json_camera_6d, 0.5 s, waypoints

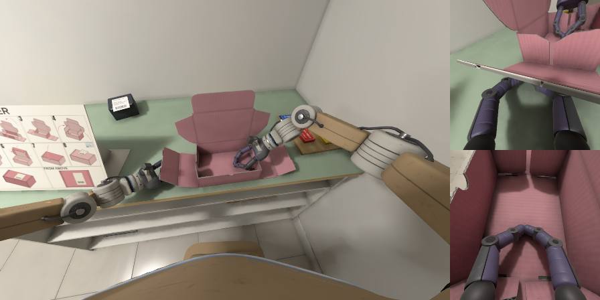R 46 55 617, -72 52 45, -17 -77 62, 0, tips 0 -7 144, 0 4 145. L -185 59 606, 72 -31 62, 61 71 -35, 9, tips 0 13 145, 0 -13 147. Base. Head -2 51. Camera 529, 0 -63 -78
{"right": {"position": [0.046, 0.055, 0.617], "rotation": [-0.670, -0.374, -0.642, -0.165, -0.767, 0.620], "gripper": 0.000, "thumb": [0.000, -0.007, 0.144], "index": [0.000, 0.004, 0.145]}, "left": {"position": [-0.185, 0.059, 0.606], "rotation": [0.327, -0.634, -0.700, 0.613, 0.706, -0.354], "gripper": 0.009, "thumb": [0.000, 0.013, 0.145], "index": [0.000, -0.013, 0.147]}, "base": [0.000, 0.000, 0.000], "head": [-0.031, 0.887]}

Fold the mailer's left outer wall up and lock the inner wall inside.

{"right": {"position": [0.046, 0.064, 0.624], "rotation": [-0.670, -0.378, -0.639, -0.163, -0.764, 0.624], "gripper": 0.000, "thumb": [0.000, 0.009, 0.137], "index": [0.000, -0.019, 0.132]}, "left": {"position": [-0.141, 0.028, 0.582], "rotation": [0.193, -0.629, -0.753, 0.468, 0.734, -0.492], "gripper": 0.018, "thumb": [0.000, 0.020, 0.147], "index": [0.000, -0.018, 0.147]}, "base": [0.000, 0.000, 0.000], "head": [-0.032, 0.887]}
